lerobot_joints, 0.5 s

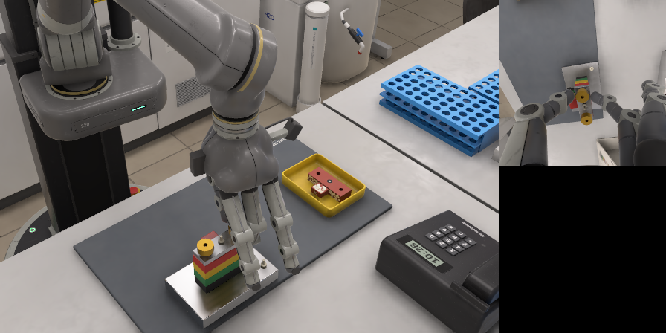R joints 15 36 29 68 -45 96 -13, 699 27 131, 1 0 -100, 100 -7 1, 29, tips 0 -28 176, 30 109 169, 0 25 178, -30 106 170. Torso joints 593. Base. Camera 1232 -297 769, -64 41 -65, 53 85 2
{"j1.pos": 14.9, "j2.pos": 35.5, "j3.pos": 29.0, "j4.pos": 68.0, "j5.pos": -45.4, "j6.pos": 95.8, "j7.pos": -12.9, "grip.pos": 19, "thumb_x.pos": 0.0, "thumb_y.pos": -27.5, "thumb_z.pos": 175.7, "index_x.pos": 30.3, "index_y.pos": 108.6, "index_z.pos": 169.5, "middle_x.pos": 0.0, "middle_y.pos": 24.6, "middle_z.pos": 177.7, "ring_x.pos": -30.3, "ring_y.pos": 106.5, "ring_z.pos": 170.3, "t1.pos": 593.3, "forward.pos": 0.0, "left.pos": 0.0, "turn_left.pos": 0.0}

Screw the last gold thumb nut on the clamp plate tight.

{"j1.pos": 19.9, "j2.pos": 37.5, "j3.pos": 38.3, "j4.pos": 68.1, "j5.pos": -52.0, "j6.pos": 97.3, "j7.pos": -66.0, "grip.pos": 13, "thumb_x.pos": 0.0, "thumb_y.pos": -22.7, "thumb_z.pos": 175.7, "index_x.pos": 30.3, "index_y.pos": 124.2, "index_z.pos": 156.8, "middle_x.pos": 0.0, "middle_y.pos": 20.7, "middle_z.pos": 177.8, "ring_x.pos": -30.3, "ring_y.pos": 124.9, "ring_z.pos": 156.7, "t1.pos": 593.1, "forward.pos": 0.0, "left.pos": 0.0, "turn_left.pos": 0.0}
